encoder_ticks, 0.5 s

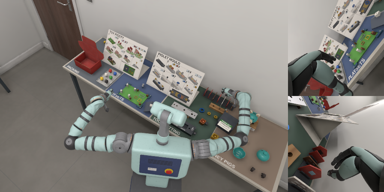R joints 44 73 0 75 121 -74 -41, 634 -465 133, 46 -1 -89, 58 76 29, 13, tips 13 26 105, 18 52 105, 3 52 105. L joints -15 80 50 130 94 -66 20, 461 400 169, 40 15 -91, -85 44 -30, 81, tips 13 10 103, 18 -89 104, 3 -90 105. Torso joints 133. Base. Camera -442 64 1420, 60 5 -80, 11 -99 2
2549,2879,2053,2903,3424,1205,1586,13,13,26,105,18,52,105,3,52,105,1879,2953,2620,3526,3123,1298,2280,81,13,10,103,18,-89,104,3,-90,105,133,0,0,2048

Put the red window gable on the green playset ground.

2711,2808,1940,2748,3411,1063,1463,13,13,26,105,18,52,105,4,52,104,1879,2952,2622,3527,3124,1297,2280,81,13,10,103,18,-89,104,3,-89,105,133,0,0,2048
